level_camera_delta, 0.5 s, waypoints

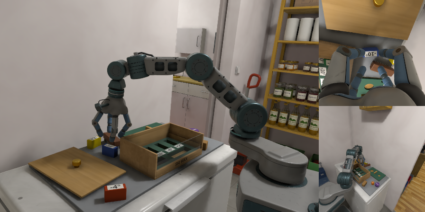R -173 356 890, -12 99 6, -31 -9 95, 57, tips 0 -38 157, 38 0 157, 0 38 157, -38 0 158. Base. Camera 465, 2 25 97, 100 -6 0

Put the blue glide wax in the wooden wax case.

R498544501500500501501t500500500i500500500m500500500r500500500 B500500500
